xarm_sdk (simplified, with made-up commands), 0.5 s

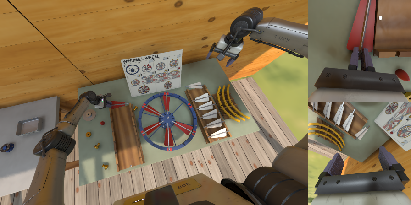R 521 -437 375, 0 0 -100, 68 73 0, 94. L 585 255 13, -7 -40 -91, -99 16 0, 11. Base. Head -15 69. Camera 214 -14 801, 35 -9 -93, -26 -97 0
right.set_servo_cartesian([520.8, -437.1, 374.7, 179.9, 0.2, 137.1])
right.set_gripper_position(850)
left.set_servo_cartesian([585.0, 254.8, 13.3, 179.9, -24.2, -99.1])
left.set_gripper_position(99)
base.move(0.0, 0.0, 0.0)
head.move(-14.9, 68.7)

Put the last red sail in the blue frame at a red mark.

right.set_servo_cartesian([520.8, -437.2, 374.9, 179.9, 0.2, 137.1])
left.set_servo_cartesian([586.0, 256.6, 19.1, 179.9, -24.2, -99.1])
left.set_gripper_position(0)
